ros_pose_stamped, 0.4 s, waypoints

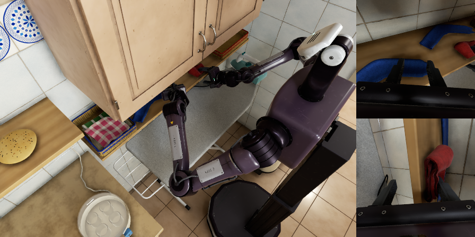R 612 -175 1113, 89 0 -46, 46 0 89, 77. L 618 93 1228, 75 -43 -50, -50 -87 0, 44. Base. Camera -3 674 2140, 41 -42 -81, -73 -68 -2
right_pose: {position: {x: 0.6118, y: -0.1754, z: 1.1125}, orientation: {x: 0.605, y: 0.605, z: 0.367, w: 0.366}}
right_gripper: {position: 0.0768}
left_pose: {position: {x: 0.6185, y: 0.0934, z: 1.2284}, orientation: {x: 0.836, y: -0.224, z: 0.484, w: 0.129}}
left_gripper: {position: 0.0443}
base: {forward: 0.0000, left: 0.0000, turn_left: 0.000}

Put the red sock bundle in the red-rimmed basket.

right_pose: {position: {x: 0.5970, y: -0.1758, z: 1.1098}, orientation: {x: 0.606, y: 0.606, z: 0.365, w: 0.364}}
right_gripper: {position: 0.0763}
left_pose: {position: {x: 0.6180, y: 0.0934, z: 1.2288}, orientation: {x: 0.836, y: -0.224, z: 0.484, w: 0.129}}
base: {forward: 0.0000, left: -0.0001, turn_left: 0.000}
